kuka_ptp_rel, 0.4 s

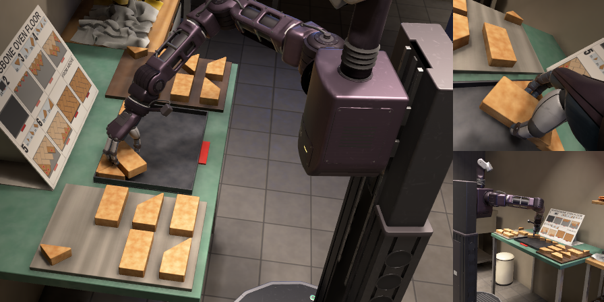R joints 90 56 -121 96 89 -22 7, 511 -196 847, -7 9 -99, 82 58 -1, 49, tips 13 8 105, 20 69 105, 5 69 105, -9 36 47, -18 35 42. Torso joints 663. Base. Camera 424 962 1876, -11 -75 -65, -99 7 8

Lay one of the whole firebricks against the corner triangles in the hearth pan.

PTP_REL {A1 -5.06, A2 3.00, A3 1.69, A4 0.27, A5 -0.95, A6 10.77, A7 -4.08}
GRIP(34.7)
SET_thumb({thumb_x -0.6, thumb_y -2.6, thumb_z 0.5})
SET_index({index_x 0.4, index_y 1.7, index_z 0.0})
SET_middle({middle_x -0.3, middle_y 1.1, middle_z 0.0})
